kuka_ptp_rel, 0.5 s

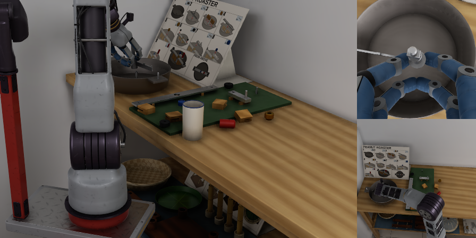R joints -20 5 113 -33 42 154, 841 94 101, 49 -21 -85, -39 -92 -1, 14, tips 18 -14 146, 18 16 146, -18 5 142, -18 -5 142. Torso joints 173. Camera -901 -531 656, 89 23 -38, 26 -97 2

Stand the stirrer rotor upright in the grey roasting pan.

PTP_REL {A1 1.57, A2 1.09, A3 -1.70, A4 4.06, A5 -0.70, A6 -4.54}
GRIP(0.4)
